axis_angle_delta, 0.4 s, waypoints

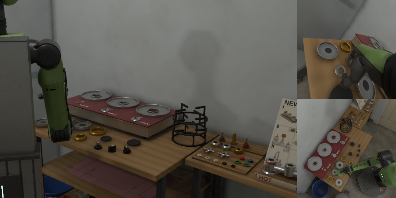R 486 -190 843, 0 0 -100, 99 -12 0, 33, tips 15 14 109, 16 80 110, 6 43 74, -10 40 66. Base. Camera -1448 -229 1559, 93 -21 -30, -21 -98 2

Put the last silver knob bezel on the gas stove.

position: -0.1 0.0 -3.8; rotation: 0.20 0.03 0.98 0.6; gripper: 3.3; thumb: 0.0 0.0 0.0; index: 0.0 0.0 0.0; middle: 0.0 0.0 0.0; ring: 0.0 0.0 0.0
base: 0.0 0.0 0.0
